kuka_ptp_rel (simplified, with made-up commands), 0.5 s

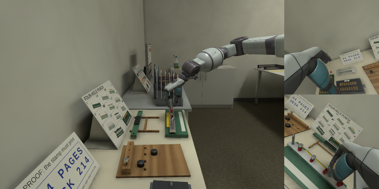R joints 105 92 -95 117 58 -42 40, 610 -522 113, 4 0 -100, 100 -1 4, 4, tips 21 42 153, 24 77 154, 9 55 80. L joints 136 41 -71 99 76 -103 61, 725 149 589, 0 0 -100, -99 -12 0, 119, tips 22 14 152, 30 -130 154, 6 -130 154. Torso joints 449. Camera 868 541 479, -7 -96 -26, -100 8 -4

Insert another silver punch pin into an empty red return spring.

R: PTP_REL {A1 -0.62, A2 -0.28, A3 -0.33, A4 -0.29, A5 -0.90, A6 0.74, A7 0.69}
R: GRIP(0.0)
